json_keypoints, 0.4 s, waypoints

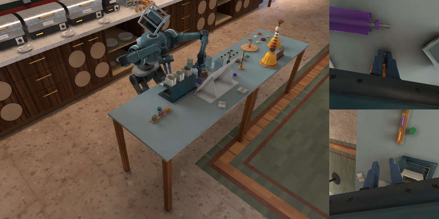R 450 -253 309, 46 -19 -87, -86 -34 -38, 22. L 399 226 21, 0 -1 -100, -95 31 0, 7. Base. Camera 1575 -1440 1362, -53 53 -66, 72 69 -2
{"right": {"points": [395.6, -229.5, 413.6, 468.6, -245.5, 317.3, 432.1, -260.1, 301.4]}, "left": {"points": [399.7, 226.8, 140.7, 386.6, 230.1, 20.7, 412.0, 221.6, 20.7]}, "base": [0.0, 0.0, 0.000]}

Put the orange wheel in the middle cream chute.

{"right": {"points": [395.5, -229.5, 413.5, 468.6, -245.5, 317.3, 432.1, -260.1, 301.4]}, "left": {"points": [400.0, 226.4, 171.5, 390.0, 228.9, 51.5, 409.2, 222.0, 51.5]}, "base": [0.1, 0.0, 0.000]}
